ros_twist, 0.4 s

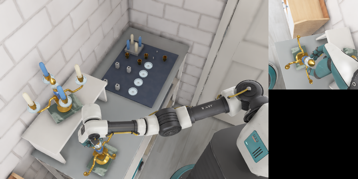R 637 -264 252, -41 1 -91, 91 -1 -41, 33, tips 15 23 124, 23 71 126, 6 71 126, -10 41 66, -21 39 59. Base. Camera 565 196 1272, -14 -56 -82, -97 25 -1

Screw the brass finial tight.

twist: {linear: {x: 0.000, y: 0.005, z: 0.001}, angular: {x: 0.00, y: -0.01, z: 1.96}}
gripper: {position: 0.033}
thumb: {thumb_x: 0.000, thumb_y: 0.000, thumb_z: 0.000}
index: {index_x: 0.000, index_y: 0.000, index_z: 0.000}
middle: {middle_x: 0.000, middle_y: 0.000, middle_z: 0.000}
ring: {ring_x: 0.000, ring_y: 0.000, ring_z: 0.000}
little: {little_x: 0.000, little_y: 0.000, little_z: 0.000}
cmd_vel: {linear: {x: 0.000, y: 0.000}, angular: {z: 0.000}}
